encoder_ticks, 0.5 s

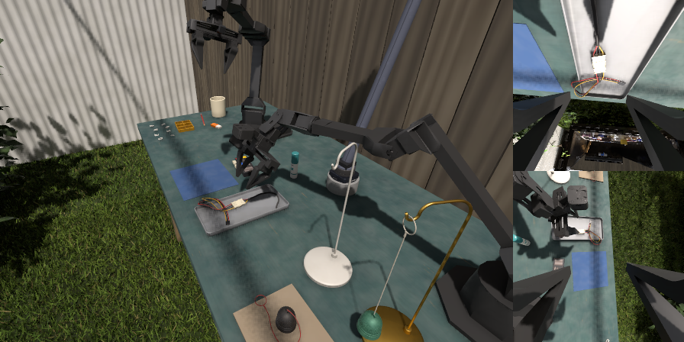R joints 39 -17 82 3 90 130, 312 -256 373, 30 30 -91, 95 -6 29, 66. L joints 76 48 46 -37 74 80, 321 -89 97, 61 -6 -79, 6 100 -3, 66. Camera 619 479 526, -44 -73 -53, -85 52 -1
2488,1859,2980,2079,3069,3529,66,2912,2599,2574,1631,2891,2955,66

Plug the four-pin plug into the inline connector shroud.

2488,1859,2979,2079,3069,3529,66,2912,2594,2572,1635,2892,2951,66
